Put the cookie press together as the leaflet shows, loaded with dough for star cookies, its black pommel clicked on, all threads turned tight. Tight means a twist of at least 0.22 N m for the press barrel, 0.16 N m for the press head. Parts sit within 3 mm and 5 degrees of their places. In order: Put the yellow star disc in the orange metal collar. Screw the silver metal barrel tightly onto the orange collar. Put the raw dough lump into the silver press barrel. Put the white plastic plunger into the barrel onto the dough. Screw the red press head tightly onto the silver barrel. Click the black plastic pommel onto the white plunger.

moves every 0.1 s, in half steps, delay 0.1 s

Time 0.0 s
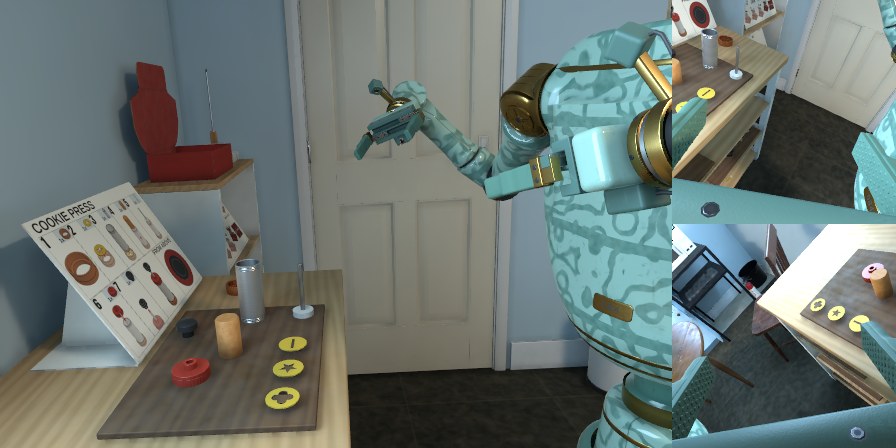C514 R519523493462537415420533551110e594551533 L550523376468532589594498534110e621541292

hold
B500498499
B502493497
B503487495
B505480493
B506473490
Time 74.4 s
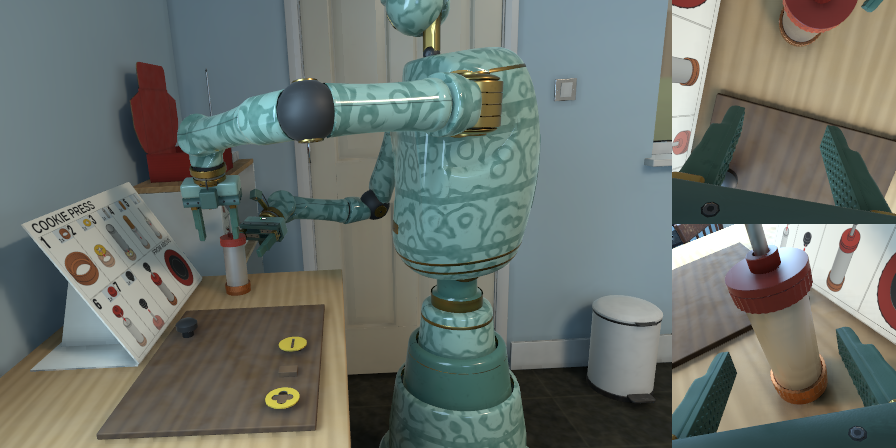C514 R438585529463529412408500539076e524578607 L433568494496597524599501514058e490505431

R504440501478510511500 L490562389523404513500
R503448503482508509500 L489564396519408518500
R504458501484506507500 L489564406515414520500
R500468497487506507500 L484556438510430516500
R497478495489506507500 L477546471506448512500
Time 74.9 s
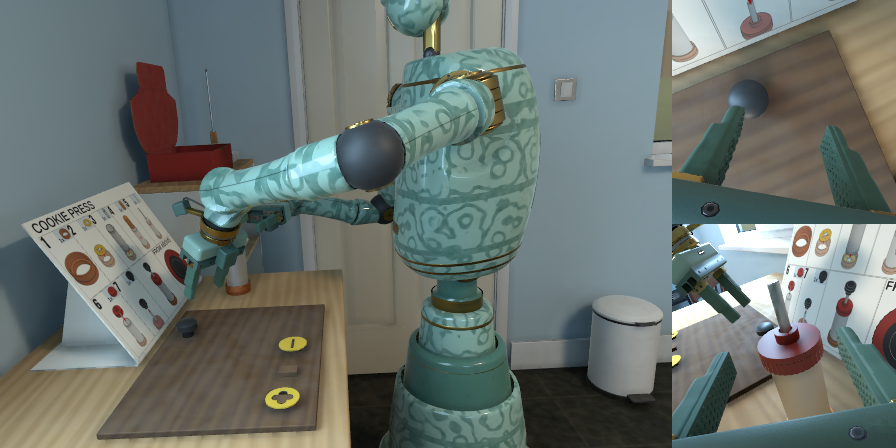C514 R439571530455511411411500545076e530580603 L430583467463589527559500581058e510519410

L482528493502470507500
R498496499
hold
hold
hold
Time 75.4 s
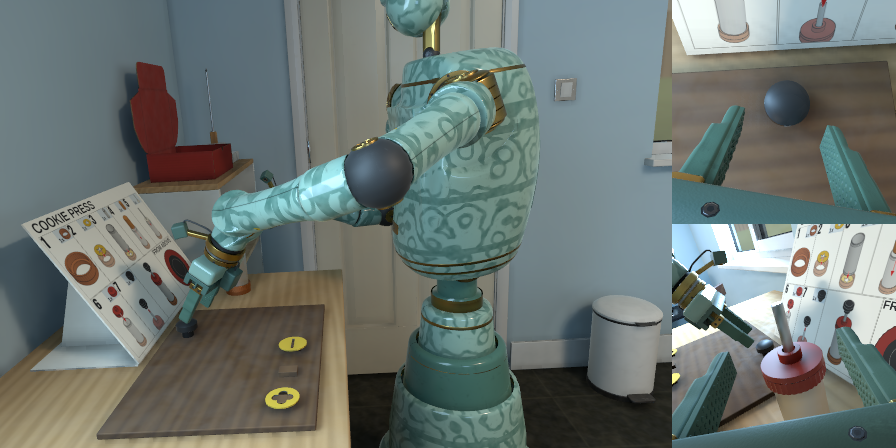C514 R438567529452504412412500548076e531581600 L427591461449585516530499595058e511524410

hold
hold
L500500500
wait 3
R493498484500500500460 L489514507
R482498468500500500460 L477530512
R479500462498500499467 L474536510
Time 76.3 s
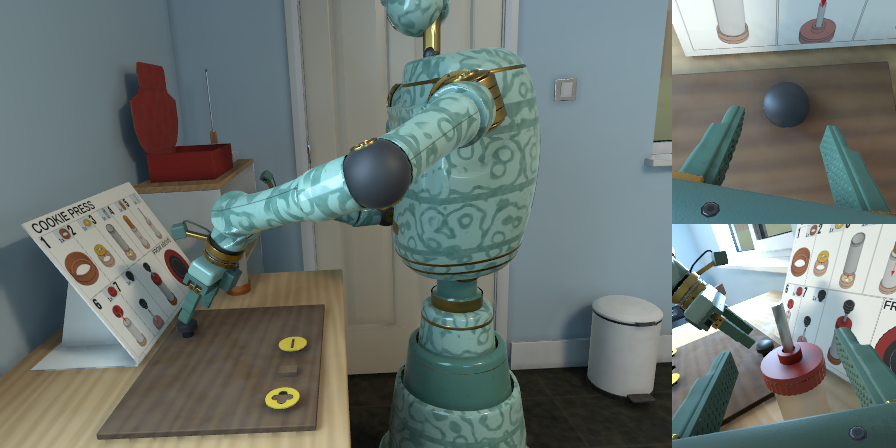C514 R438567528452504412412500548059e531581600 L426593462449585516530500595058e510525411

R481500469 L478532505
R489500476 L486524504
R493500484 L491516505
R496500492 L496508502
Re499500492 L499502502499500502500
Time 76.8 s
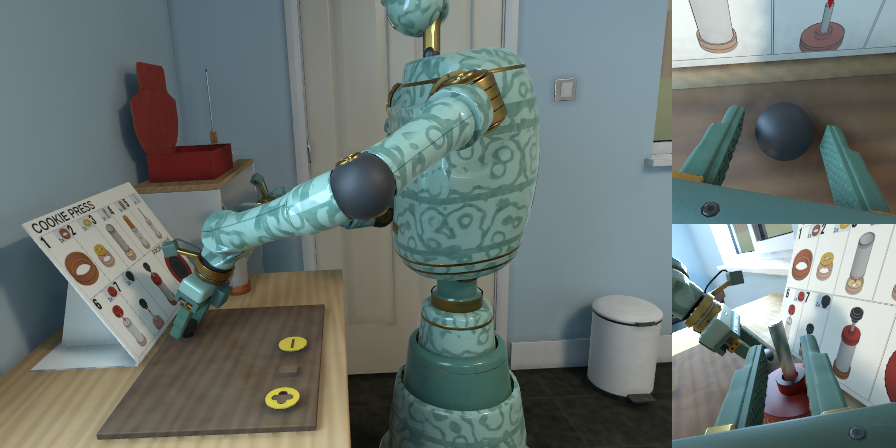C514 R433567520452503412412500548026e526580594 L420601464450585516530499595058e506530417

L500498500
hold
hold
hold
R502500501502500501474 L503500500500500500460
L503500500500500500460
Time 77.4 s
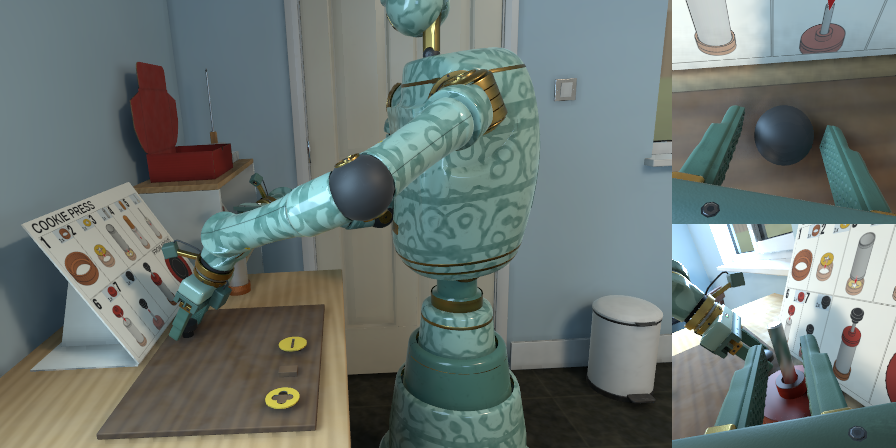C514 R433567519452503412412500548026e526580593 L420601464449585516530500595058e506530417

L500500500500500500460
L500498500500500500490
L502484504500500500490
L502460510500502500490
L509438530500506500500
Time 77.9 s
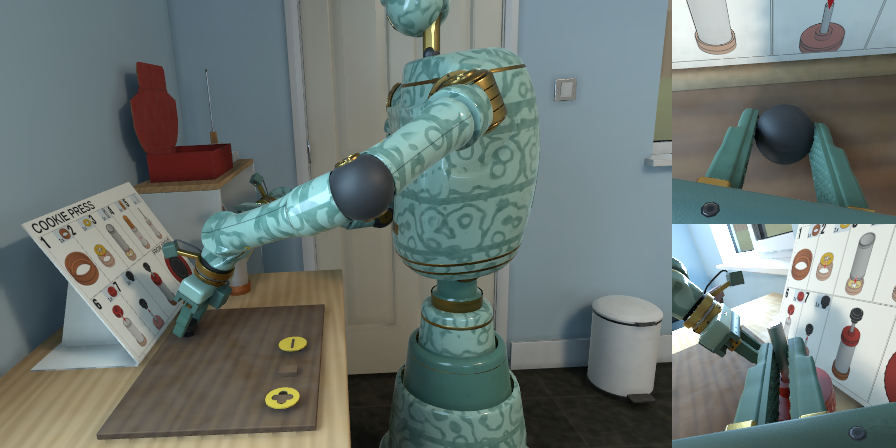C514 R433567520452504412412500548009e526580593 L420601464449585516530500595039e506529417

L521426563500512500500
L530422586500516500500
R500498500 L533420599501518498500
L533420602501520498500e471462520
L536422601501520498500e467460525
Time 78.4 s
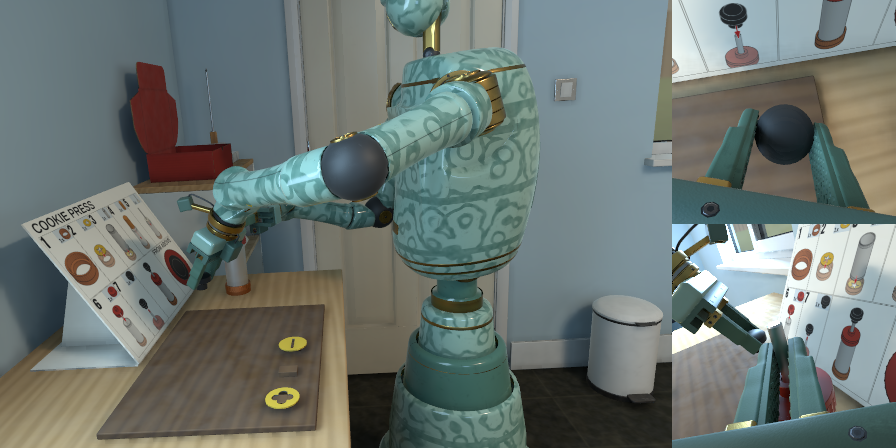C514 R433567519452504412412500548009e526580593 L426581481451584521540500591039e503522417

L536420601500520500500e465460531
L536422601500520500500e463464539
L533424596501520498500e464462541
L532430590501518498500e467462540
L527450571500514500500
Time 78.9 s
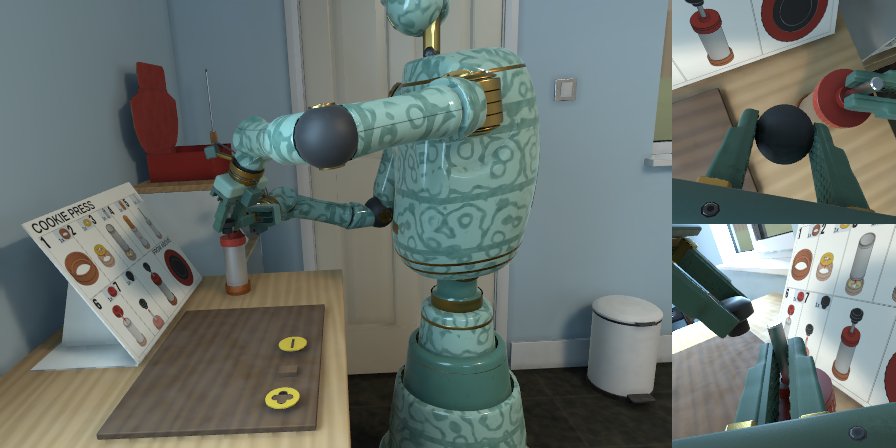C514 R433567519452504412412500548009e526580593 L436560507456585530556500583039e494511425

L518478548500512500500
L510498526501508498500
hold
L502500501502502501500
hold
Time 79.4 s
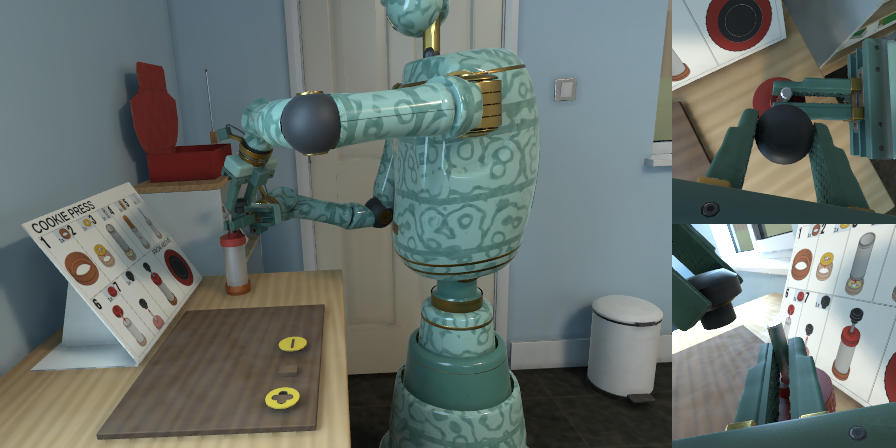C514 R433567519452504412412500548009e526580593 L440554519459585534563500577039e490508432

hold
L484500513
L468502523
L467502525
L475502521
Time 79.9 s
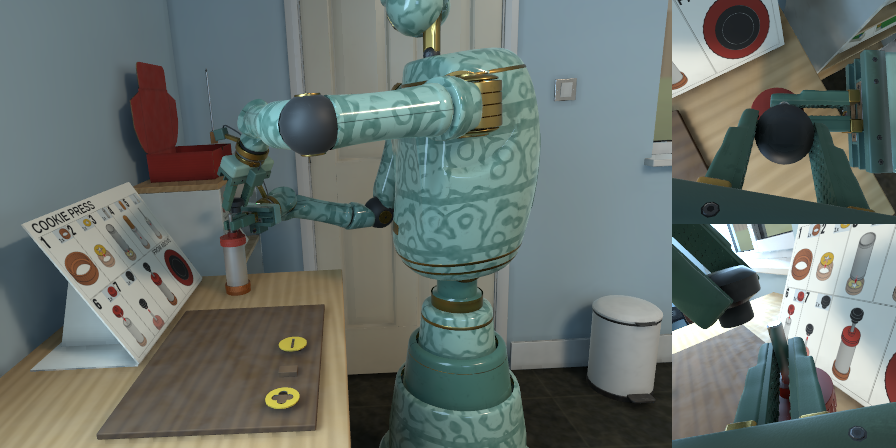C514 R433567519452504412412500548009e526580593 L437555521459585534564500577039e488508435

L486504511
L495508503
L501516498
L503520500
L503518500
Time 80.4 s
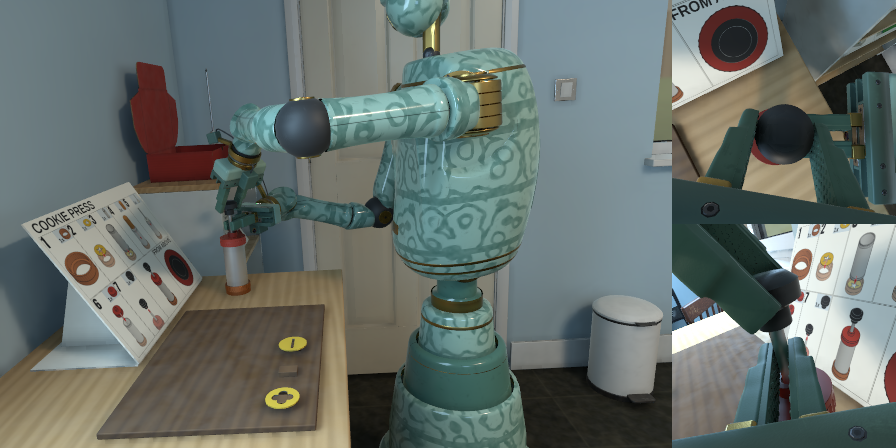C514 R433567519452504412412499548009e526580593 L433556524459584535564500577039e487510438

L500510500
hold
hold
R502496501 L501506498
R502494501 L501510498
R502492501 L501514498
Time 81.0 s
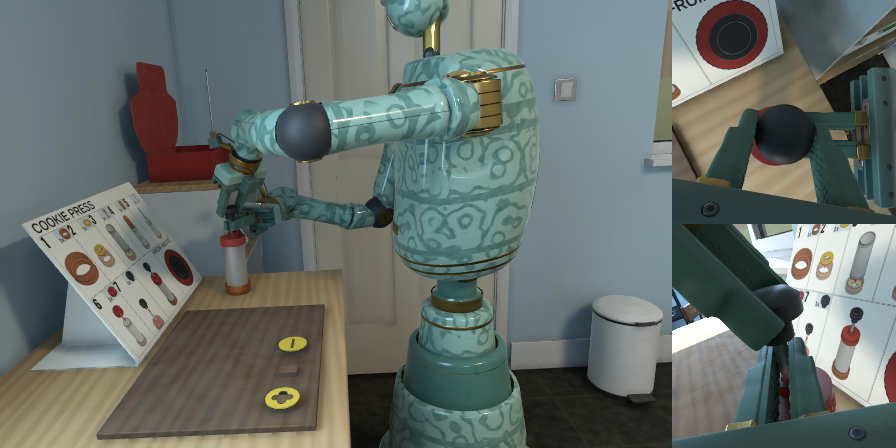C514 R433567519452504412412500548009e525580593 L433559524459584535564500577039e487511438

R502490501 L501518498
R503488500
hold
R502490501 L500508500
R502492501 L500500500
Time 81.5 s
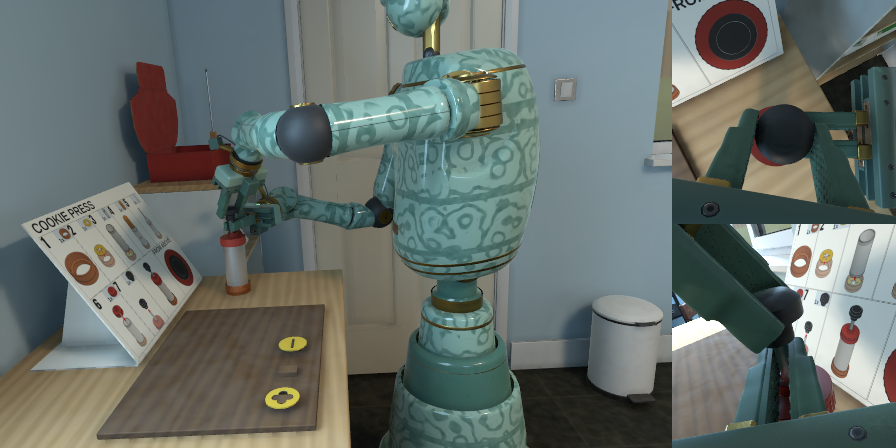C514 R433568519452505413412499548009e526580593 L433559524459584535564500577039e487512438

R502494501 L500494500
R502498501 L501488498
L501490498
R502504501 L500492500
hold
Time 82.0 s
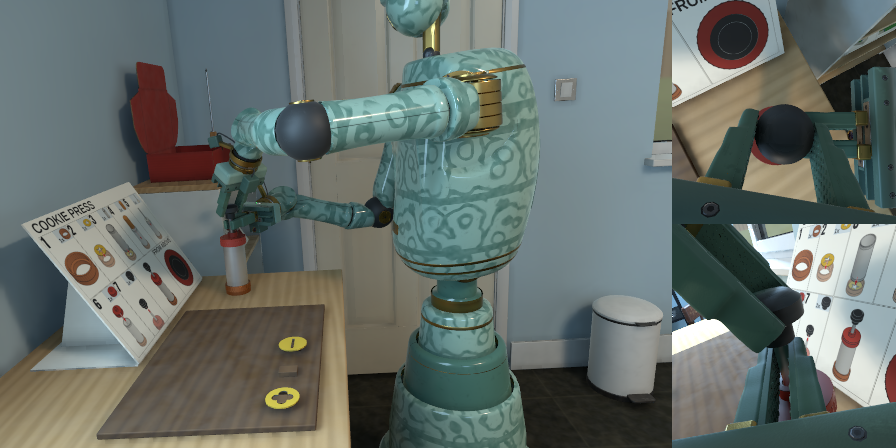C514 R433567519452504412412500548009e525580593 L433558524459585534564500577039e487510438

hold
R502504501 L501498498
R502504501500500500531 L501502498500500500517
L501504498
L502502501
hold
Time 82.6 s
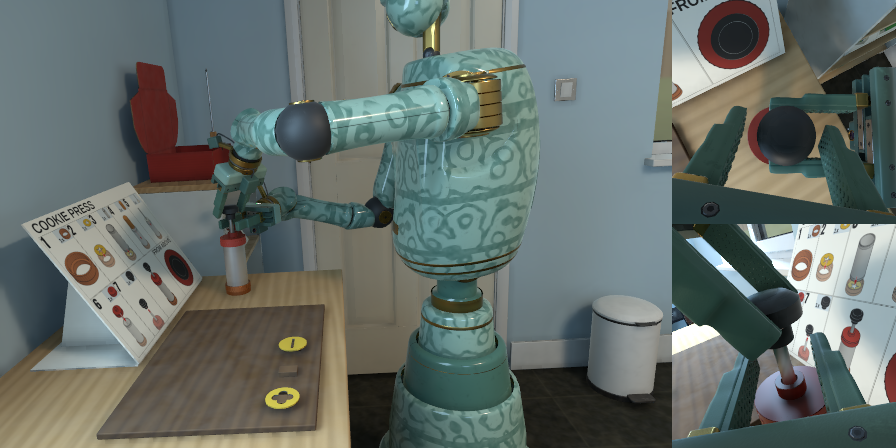C514 R433567519452504412412500548040e525580593 L433559524459585534564500577056e487511438

R503500503 L503496500
R510498516 L509480495
R519494531 L516460490
R529490547 L520440485
R532490556 L525428482
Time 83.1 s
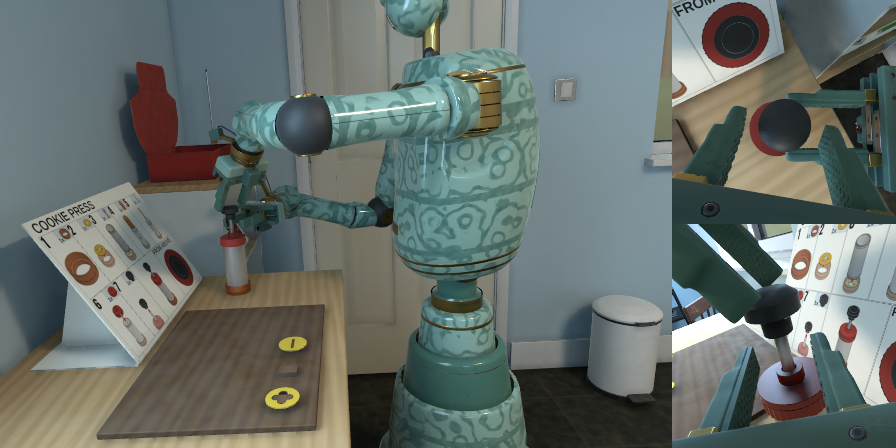C514 R435567523452504412412500548040e528581596 L435555523459585534564500577056e487508437

R533490558e534500538 L525426482
R530492552 L524434483
R524492543 L517444485
R518494532 L514460489
R510496516 L508478493
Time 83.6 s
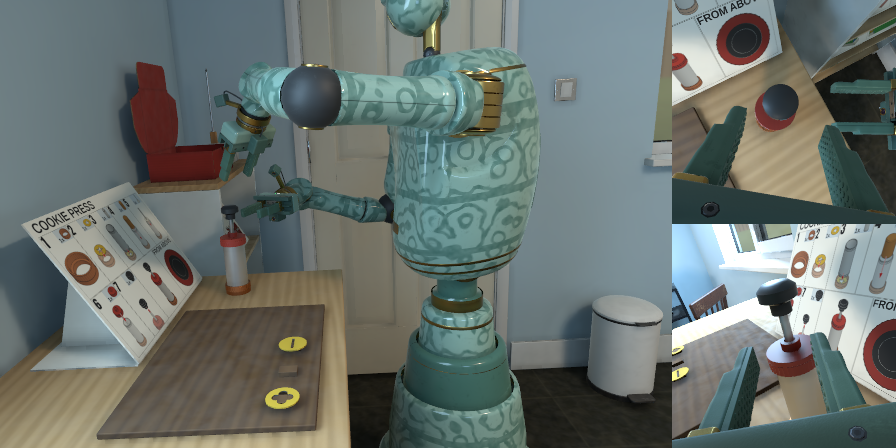C514 R443564538452504413412500548040e536581606 L441536518459585534564500577056e490498431

hold
hold
R500500500
hold
L502498501
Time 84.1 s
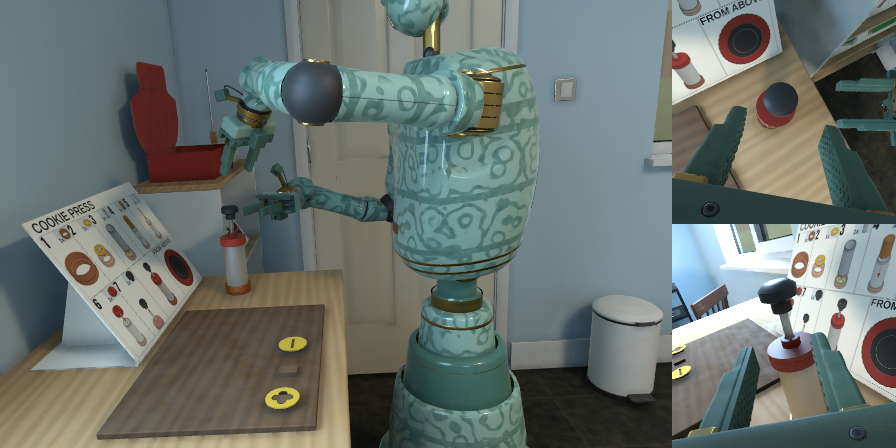C514 R444564539452504412412500548040e537581608 L442535517459585534564500577056e491497430

hold
hold
hold
hold
hold
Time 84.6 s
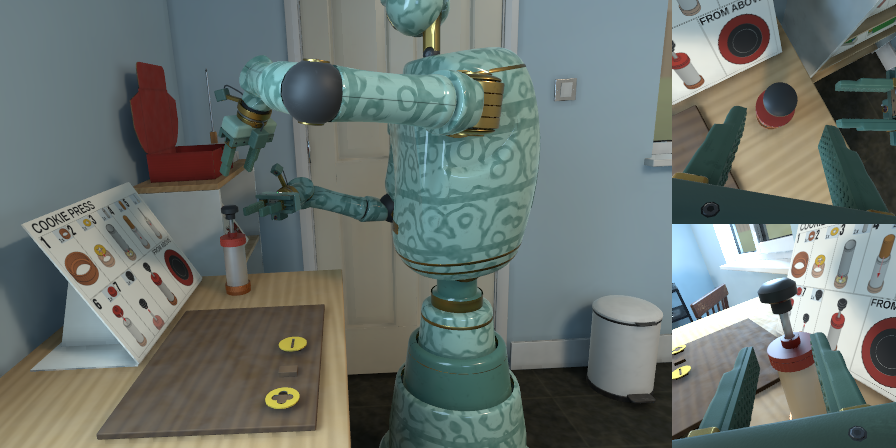C514 R444564539452504412412500548040e537581608 L442534517459585534564500577056e491497431

done
